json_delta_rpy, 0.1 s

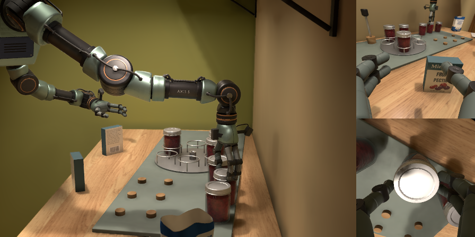R 519 -599 116, -1 0 -100, -16 -99 0, 64, tips 0 -41 145, 12 40 147, -12 40 147. L 511 176 144, 19 -97 -12, -98 -20 0, 79, tips 0 49 146, 12 -47 146, -12 -47 147. Base. Camera -283 -1656 587, 50 83 -23, 85 -52 -1

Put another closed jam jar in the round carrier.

{"right": {"position": {"x": -0.6, "y": -0.4, "z": 6.9}, "grip": 0.39}}
